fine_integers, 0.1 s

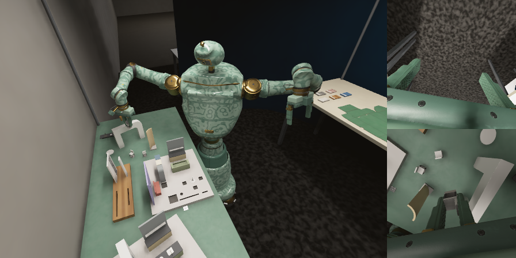R 286 -495 211, 0 0 -100, -14 -99 0, 21. L 313 453 367, 20 16 -97, -60 80 1, 110. Base. Camera 1137 137 908, -76 -19 -62, -21 98 -5
28637,-49492,21100,31299,-2134,-41,2127,31308,45271,36701,-9138,27462,1269,11000,0,0,0

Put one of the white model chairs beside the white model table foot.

32108,-43731,20466,31475,-358,55,0,31333,45280,36700,-9146,27465,1255,11000,-6,-6,-1
